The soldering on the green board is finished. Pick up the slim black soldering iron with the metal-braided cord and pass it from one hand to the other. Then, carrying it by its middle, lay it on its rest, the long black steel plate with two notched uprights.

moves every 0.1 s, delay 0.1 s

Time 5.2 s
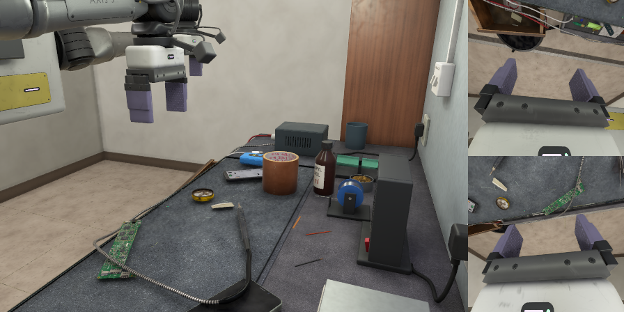C518 R467530393500600500462500408094e419493328 L466523499500600500462500408094e437497573

hold
B500505494
B500517480
B500532461
B499546446
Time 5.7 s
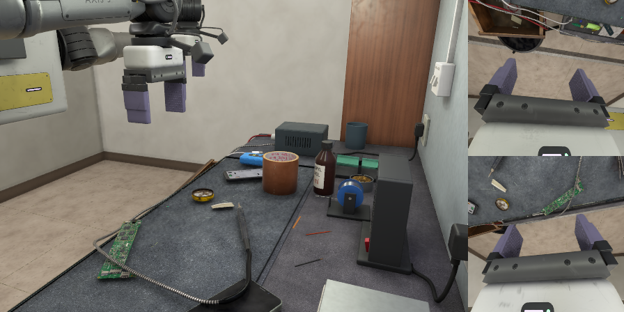C518 R467530392500600500457500410094e415493330 L471523498500600500457500410094e447497574

B497552438
B495551438
B494543447
B494530463
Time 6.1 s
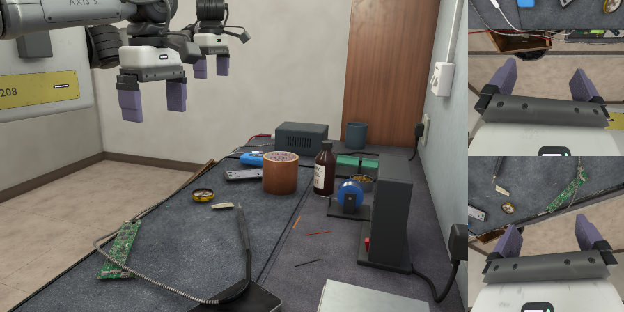C518 R464530395500600500442500418094e402493342 L487523499500600500442500418094e475497577

B497514482
hold
hold
hold
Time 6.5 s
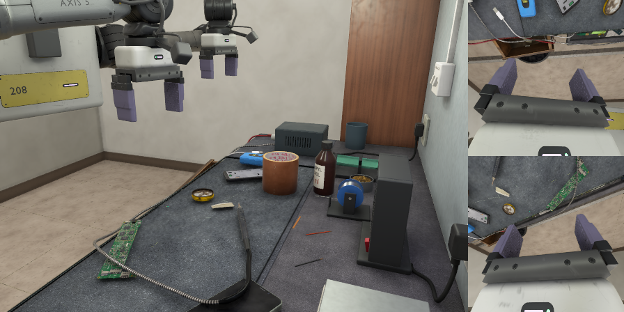C518 R463530395500600500439500420094e400493344 L489523498500600500440500420094e480497577

hold
hold
hold
hold
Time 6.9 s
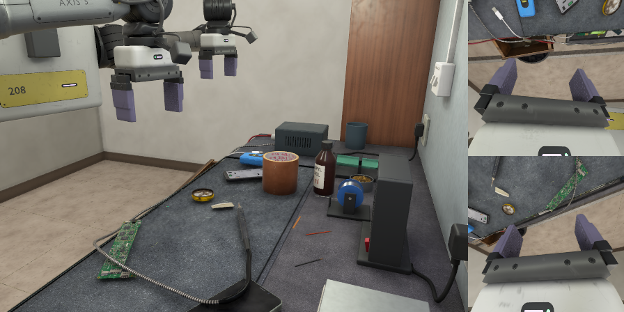C518 R463530395500600500440500420094e400493344 L489523498500600500440500420094e479497577

hold
hold
R501501500500500500460 L500500500500500500460
R502502500500501500460 L500500500500500500460
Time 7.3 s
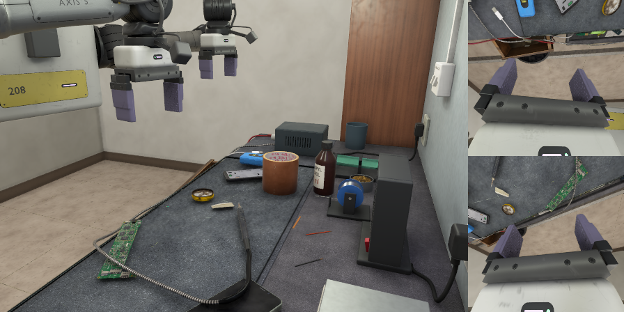C518 R463530395500600500440500420094e400493344 L489523498500600500440500420094e480497577

R506506499500504500460 L500500499501499501460
R510510499500506500500 L499501499501497502500
R516516498500510500460 L499501498501496502460
R522521498500513500460 L499501497502495503460
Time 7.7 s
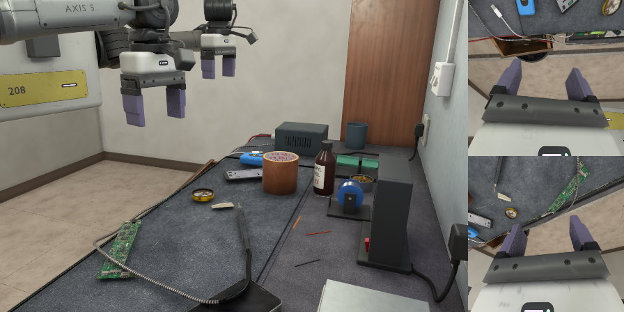C518 R467534394500600500433500426067e402495345 L488523497498600501442500418070e480497576

R526526497500516500463 L499501496503494504460
R529529497500517500500 L499501496503493505500
R530530497500518500500 L498502496504492505500
R530530497500518500500 L497502495504491505500
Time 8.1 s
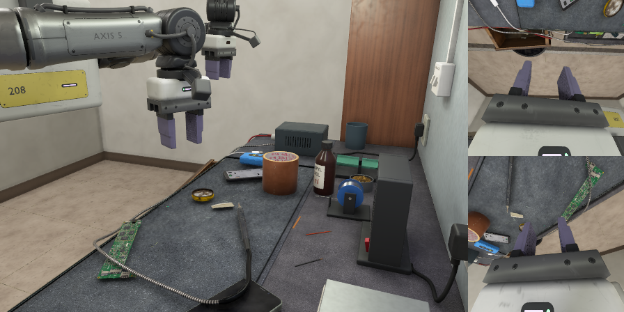C518 R479545393499600500417499444031e409502351 L488524496491599505451500413039e483496573

R530530496500518499500 L498502494504490506500
R531530496500518499500 L498502494504490506500
R531530497500518499500 L498502495504491506500
R530530497500518500500e518513526 L498502495504491506500
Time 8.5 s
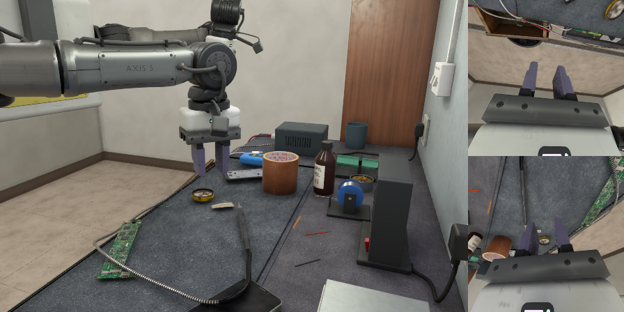C518 R492558391499600501405500467030e416509360 L487525493482598509463502407030e486495569

R528530497500516500500 L498501495503491505500
R525529497500515499500 L498501495503492505500
R519528498500512499500 L498502496503493504500
R514525499500508499500 L498502497503494504500
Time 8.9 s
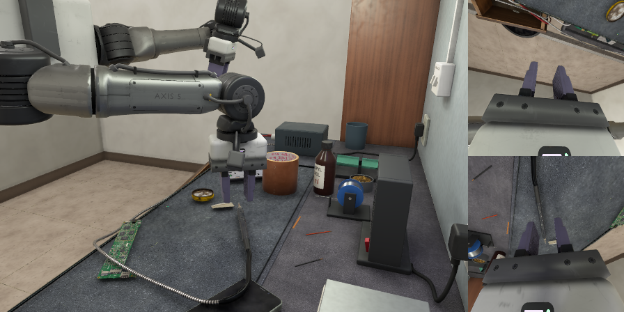C518 R502570390500600501401500488030e423515371 L486525492474596511474504404030e488494566

R509519499500505500500 L498501497502496503500
R504513500 L499500498501497502500
R502507500
R501504500
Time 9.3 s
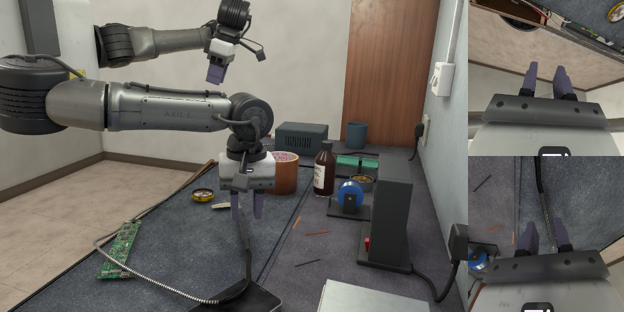C518 R504576390499600501400500493030e425518376 L486526491470595512479506402030e489494565

hold
hold
hold
R499505499
R499510499
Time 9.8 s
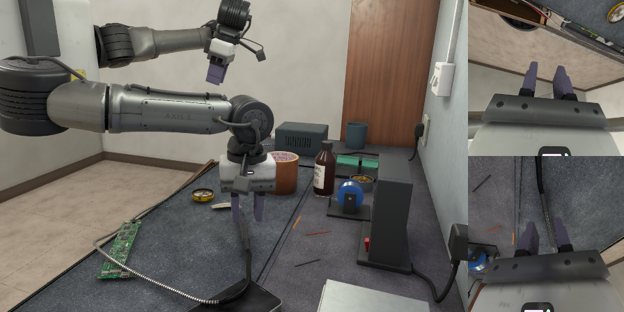C518 R504577390500600501400500493030e425519376 L486526491470595512479506402030e489494565

R499518500
R500522500
R500522500 L500500500
R500519500500500499476
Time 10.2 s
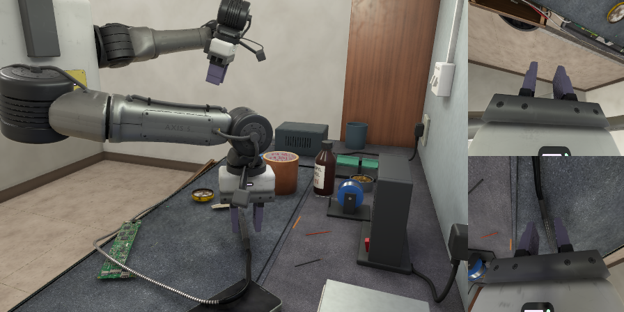C518 R504584390500600501400500493030e425524378 L486526491470595512479506402030e489494565

R500513500
R500508500
hold
hold
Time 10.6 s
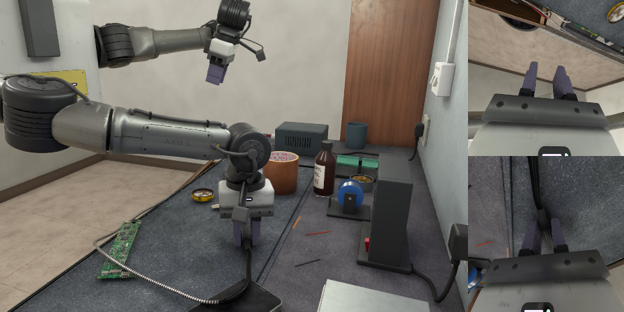C518 R504589390500600501400500493013e424526379 L486526491470595512479506402030e489494565

hold
hold
R500496500 L500500499501499501500
R500490500 L499501498501497502500
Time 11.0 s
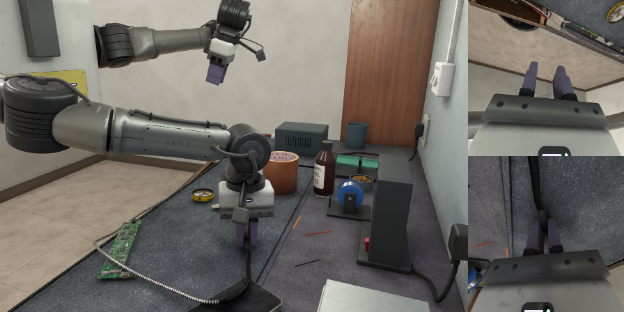C518 R504589390500600501400500493012e424526379 L485526491470595512479506402030e489494565

R500482501e499487492 L499501497502495503500
R499476502499499498500 L498501496503494504500
R497472506498498494500 L497502494503492505500
R495471511498497490500 L496503493504490506500
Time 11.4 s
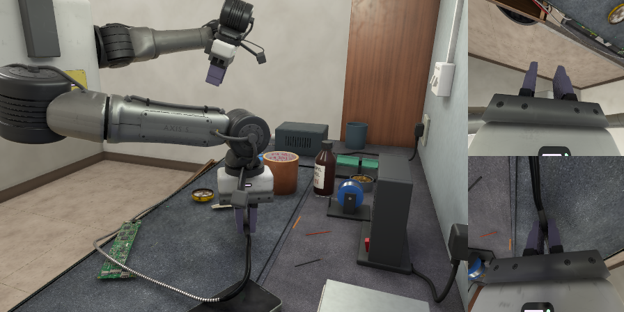C518 R504580391504600499400504491012e423520373 L485526489464592513487509401030e490494563

R492472516497496487500 L495503492505488507500
R491473520496495484500 L495503492505488507500
R490473522495495483500 L496503492505488507500
R489474523496494483500e489484481 L496503492505489507500
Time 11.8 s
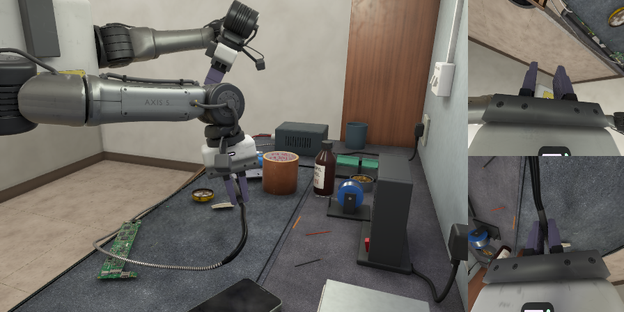C518 R500568399526596494404525484012e417514362 L483527486453587512503515401030e492495561

R489474523496494482500 L496503492505488507500e503499495
R489474522496494482500 L496503492505488507500e502498497
R488475523495495482500 L496502492505488507500
R488477523495495483500 L496502491505489508500
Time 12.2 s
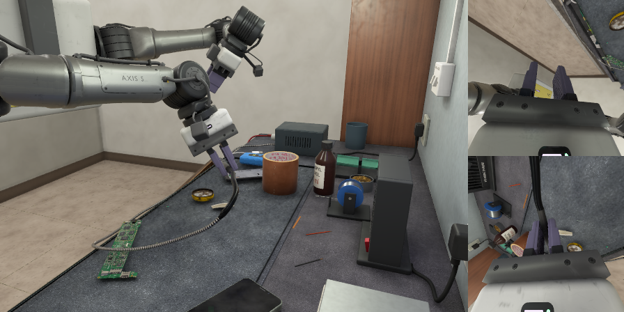C518 R495558408550586491416547474012e413509356 L481529482442581509518523404030e493495558

R488479524495495482500 L496502491505488508500
R487481524495494482500 L496503491504488507500
R486484525495494482500 L496503492504488507500
R486486526495494482500e501501501 L496503492505488507500
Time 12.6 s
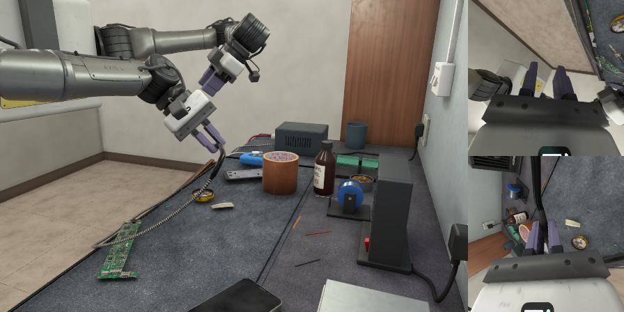C518 R490549418571569491433564464012e412508355 L479530479433574504530532410030e494496557

R486487526495495482500 L496502491505488507500
R485486526495495482500e503514505 L497502491505489507500
R485487526495494482500e502526507 L497503491505489507500
R484487526495494481500e501531508 L496503491505488507500
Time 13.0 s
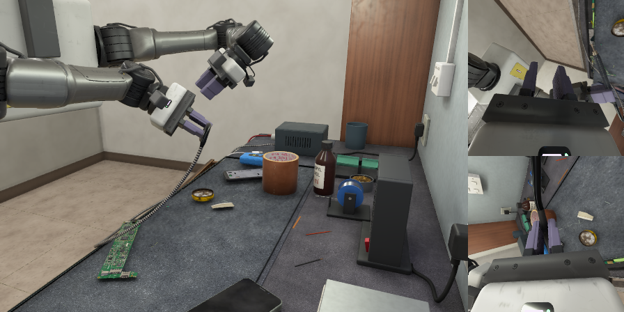C518 R484544429587548493454576454012e413513357 L478531475425566497541543419030e495496556

R484487525495495481500e501531509 L496502491505488507500
R484487525495495481500e504521511 L497502491505488507500
R484486526495494481500e507510513 L497502491504488507500
R484487526495494482500e508506513 L497503491504488507500
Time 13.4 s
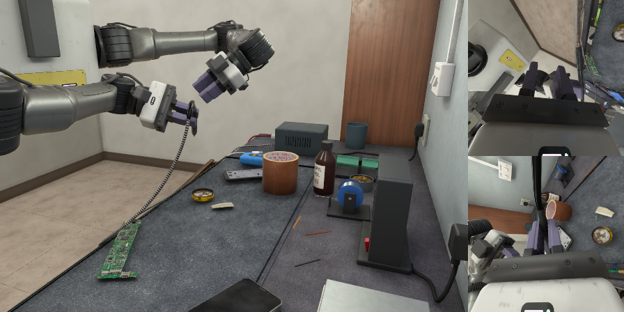C518 R477538440597522498480582446012e415522361 L476532471420559488549553431030e495497556

R483488526495494482500e509505514 L497503491505489507500
R483488525495495482500e510503515 L497502492505490507500
R484488523496495483500e509503515 L498502493504491506500
R486490520496496485500e508502514 L498501494502492505500
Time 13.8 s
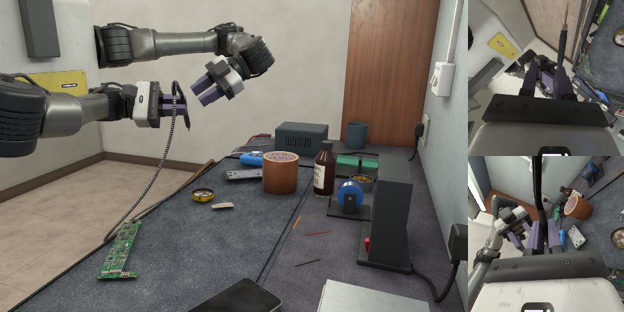C518 R470533450600497505505580440012e418524367 L475533468417552480553562442030e495498556

R490494515497497489500e506502510 L499501496502494503500
R493496510498498493500e504501506 L499501498501497502500
R497498504
L500500499500499500500
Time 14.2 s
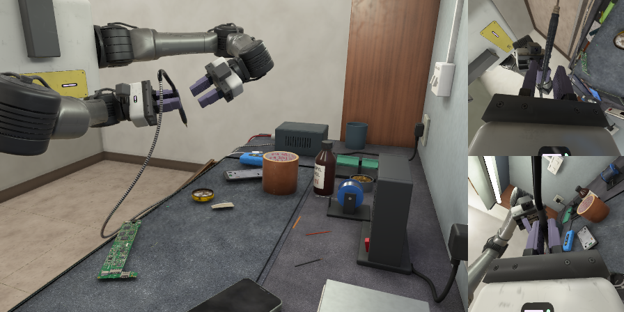C518 R466531455599486508516577438012e420524370 L475533466417550476554565446030e495499556

hold
L500500500500500500500
L499500500
L496502499
L491505497
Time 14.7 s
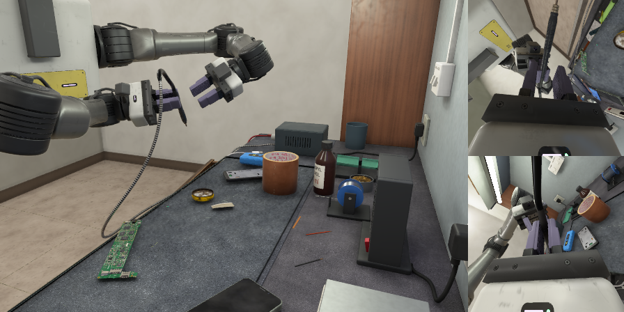C518 R466531455599486508516577438012e420524370 L475533466417550476554565446030e495499556

L485509496
L480512494
L480512494
L483510495500500500477
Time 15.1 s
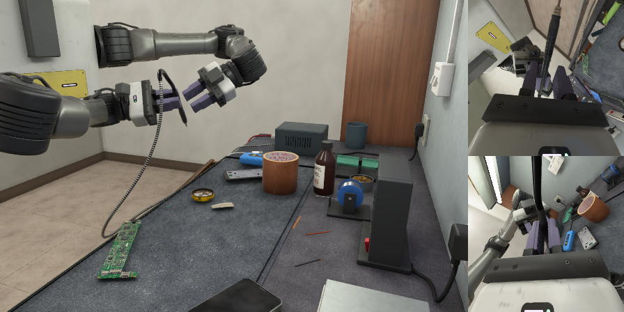C518 R466531455599487508515577438012e420524370 L468537464417550476554565446030e496500555

L489507497
L493504498
L497502499
hold
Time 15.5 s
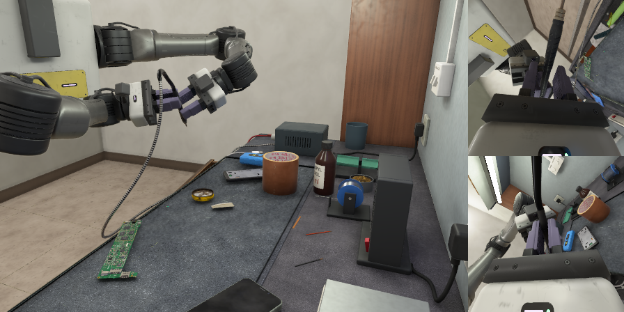C518 R466531455599486508515577438012e420524370 L464540463417550476554565446028e496501554

hold
hold
L500500500
hold
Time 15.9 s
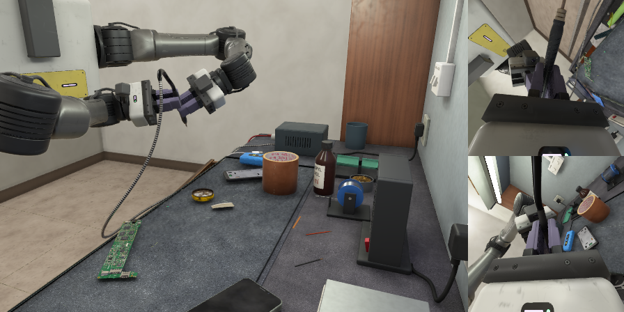C518 R466531455599486508515577437012e420524370 L463540463417550476554565446013e496501554

hold
hold
R500500501500500500518
hold
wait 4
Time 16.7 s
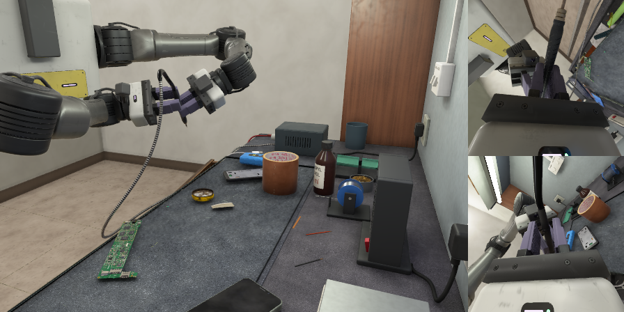C518 R466531455599486508515577438030e420524371 L463540463417550476554565446013e496501554

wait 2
R496500499
R490501499
R479503498e491520495 L500500500500501500500
R468505497e488526495 L501500500
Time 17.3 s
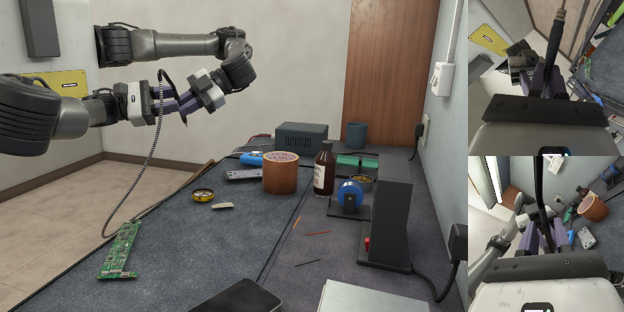C518 R464531455599487508515576437030e419528370 L464540463417550476554565446013e496501554

R465505496e488525496 L502499501499501499500
R473504498e488525497 L505498502498502497500
R484502499e489522498 L510497503498505495500
L515496504497507493500
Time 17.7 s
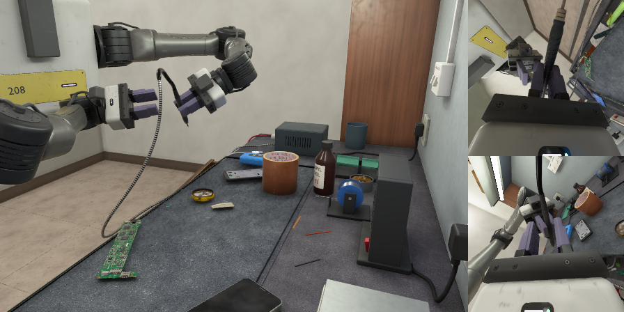C518 R451533453599487508515577438030e414538368 L465539464417552477554562444013e496501554

R499500500 L519494505495509491500
L523493506494510489500
L525493507494511488500
L526493507494512487500
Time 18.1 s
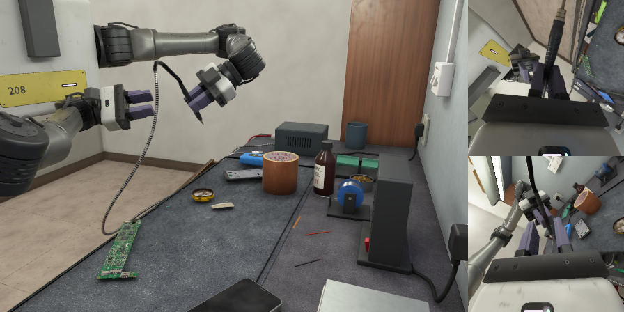C518 R450533453599486508515577438030e414539369 L473537466423561484554551433013e496498553

L527493507494512487500
L527494507494512487500
L529495507494512488500
L532496508494513488500
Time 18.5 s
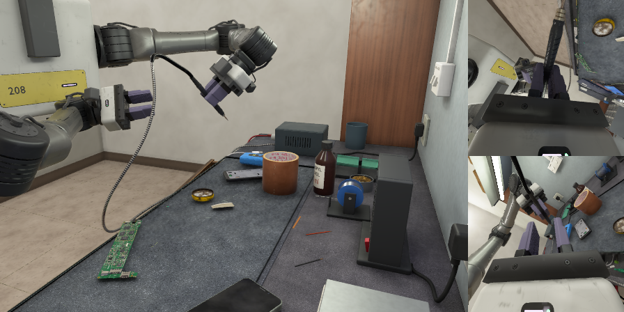C518 R450533453599486508515577438030e414539369 L485534469433574490549534420013e497496553

L536498509494512487500e500493499
L540501510494512487500
L543504511494512488500
L546506512494512488500
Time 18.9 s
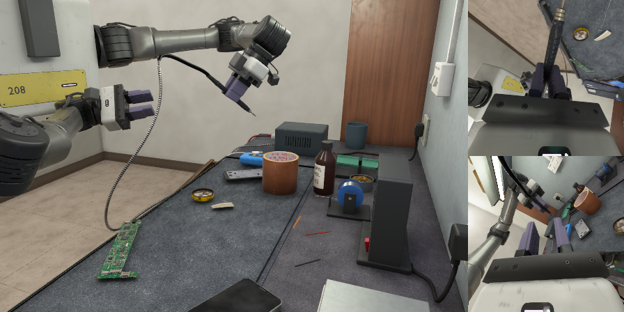C518 R450533453599486508515577438030e414539369 L500534473445584494539519410013e497495552

L549507512494511488500
L550508513494511488500
L550509513494511488500
L550508512494512487500
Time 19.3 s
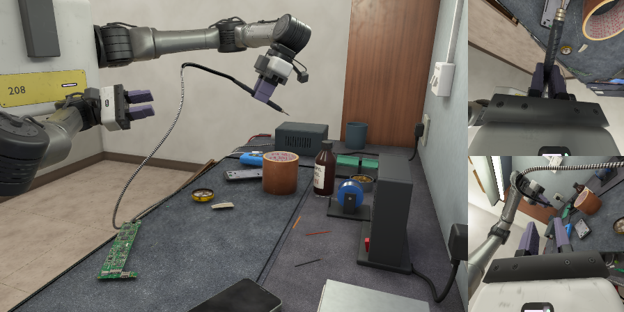C518 R450533453599486508515577438030e414539369 L520537478459591494525505403013e498496551

L550509511494512487500e503498493
L549510510494511487500
L548511509494511487500
L545513507494512487500
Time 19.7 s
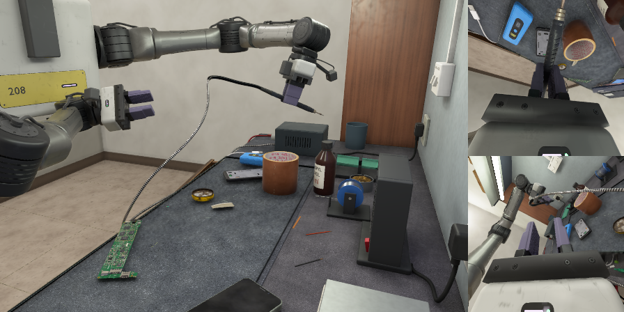C518 R451533453599487508515577438030e414539369 L541540482475596492509494401013e499496547

L541516504494512487500
L538518501493512487500
L537519499493512487500
L535520498493512487500
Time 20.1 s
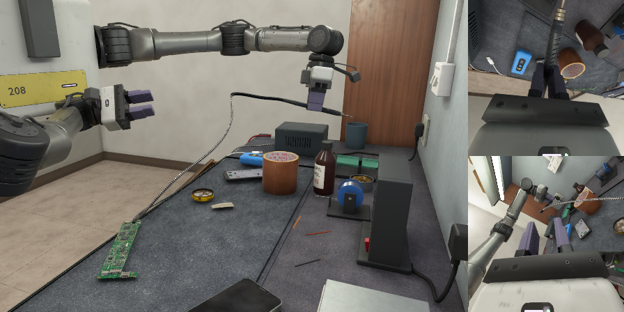C518 R450533453599487508515577438030e414539369 L558547484490599486489485402013e501499543

L533521497494511488500
L531522497495510489500
L527524496495508491500
L523526496496506493500e503510486
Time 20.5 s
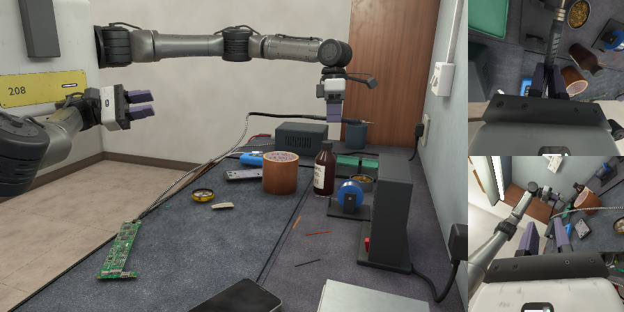C518 R450533453599487508515577438030e414539369 L571555483503598479471481406013e503504538

L518526496497504495500
L514524496499502497500
L509520497499501498500
L506514497
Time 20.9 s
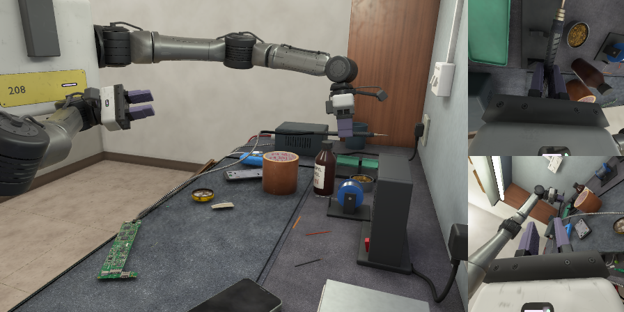C518 R450533453599486508515577438030e414539369 L578566482507597476465480408013e504508532

L504509499
L502505499
L501502499
hold
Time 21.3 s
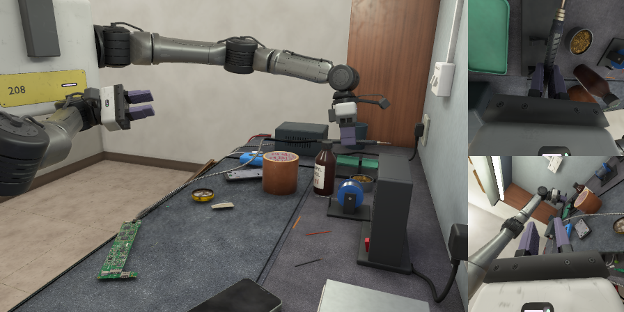C518 R451533453599487508515577438030e414538369 L579569481508596475465479409013e504510530

hold
hold
L500503500
L500508500
L499514500
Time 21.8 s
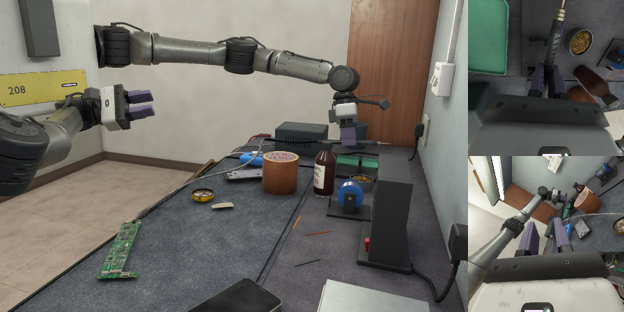C518 R451533453599486508515577438030e414538369 L579570481508596475465479409013e505510529

L499519500500499499500
L499522500
L499522500
L500517500
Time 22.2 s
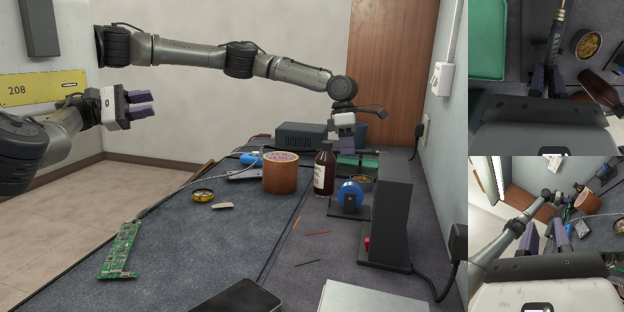C518 R450533453599487508515577438030e414538369 L579578481509596475466479408013e504515529

L501512500
L501507500
L500505500
hold
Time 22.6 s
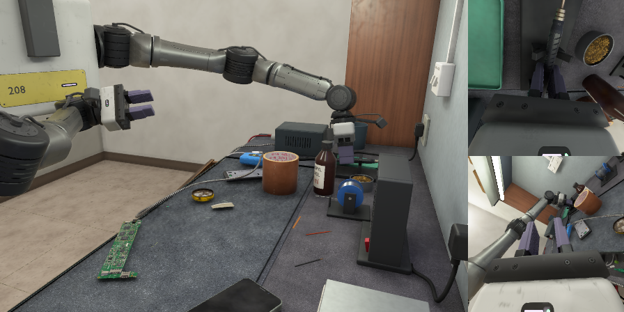C518 R451533453599487508515577438030e414538369 L579583481509596475466479408013e504517527

hold
hold
L499502501500500501516
hold
hold
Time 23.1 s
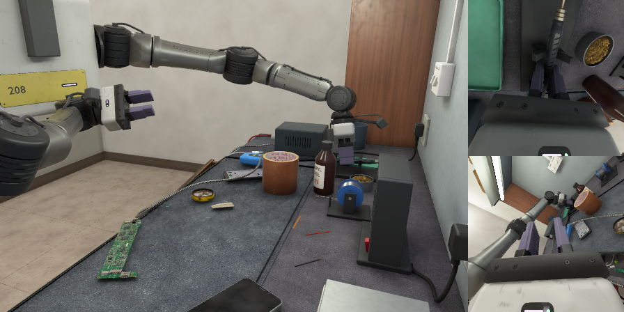C518 R451533453599486508515577438030e414538369 L579583481509596474466479409013e504517527

hold
hold
hold
L500496501
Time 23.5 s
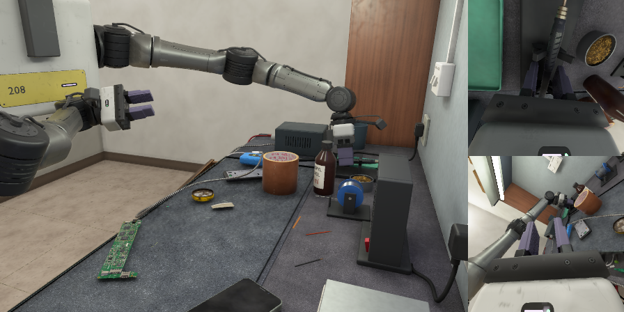C518 R451533453599487508515577438030e414538369 L579583481509596475466479408029e504517527

L500492502
L499485504
L497476505e498483515
L494467506
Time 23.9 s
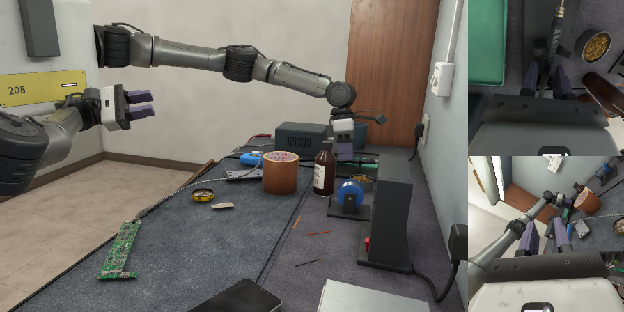C518 R450533453599487508515577438030e414539369 L578577482509596475466479408029e504513531

L492460507
L492463506
L493472503
L496483501
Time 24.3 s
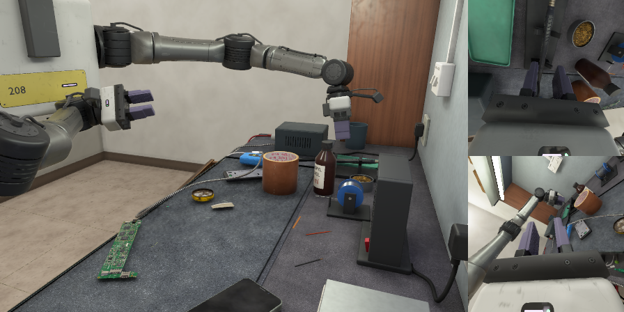C518 R451533454599486508515577438030e414539369 L576564485509596475466479408029e503507538

L498492500
hold
hold
hold
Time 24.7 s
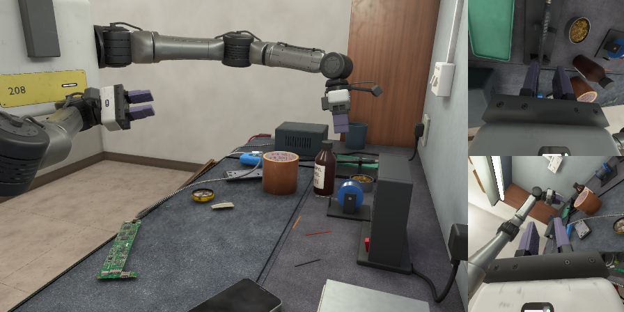C518 R450533453599486508515577438030e414539369 L575561485509596475466479408029e502505540

hold
hold
hold
hold
